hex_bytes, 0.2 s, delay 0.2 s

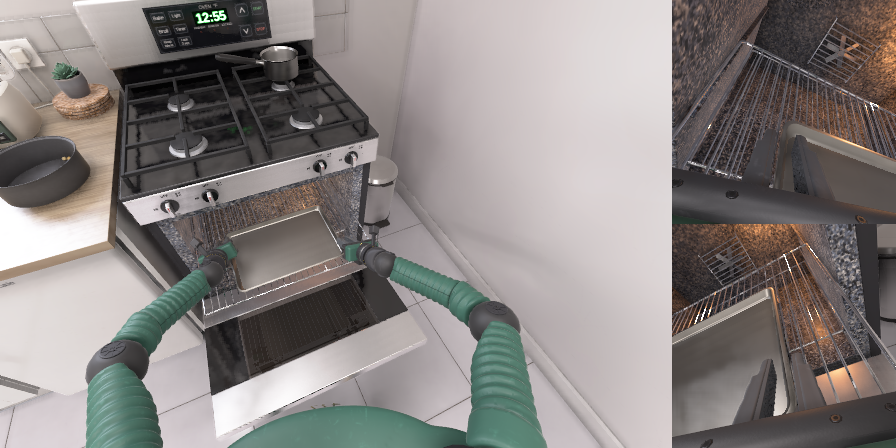R 27 861 647, -45 53 72, 89 24 38, 20. L -400 864 639, -20 54 82, 89 -24 38, 20. Base. Camera 1453, 0 76 64, 100 0 0

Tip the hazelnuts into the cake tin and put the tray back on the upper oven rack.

7DD7FD5EF80080080096D7DA8035F4800800800967800800800
